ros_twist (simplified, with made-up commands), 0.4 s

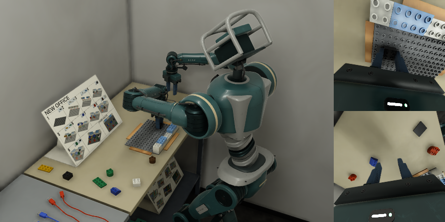R 573 -197 106, 0 -1 -100, -100 10 0, 46. L 459 18 28, 1 0 -100, -34 94 0, 31. Base. Camera -675 1156 1103, 59 -62 -52, -72 -69 1

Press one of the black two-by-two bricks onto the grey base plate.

right_twist: {linear: {x: 0.000, y: 0.000, z: 0.000}, angular: {x: 0.00, y: 0.00, z: 0.00}}
right_gripper: {position: 0.046}
left_twist: {linear: {x: 0.000, y: 0.000, z: -0.023}, angular: {x: 0.00, y: 0.00, z: 0.00}}
left_gripper: {position: 0.000}
cmd_vel: {linear: {x: 0.000, y: 0.000}, angular: {z: 0.000}}
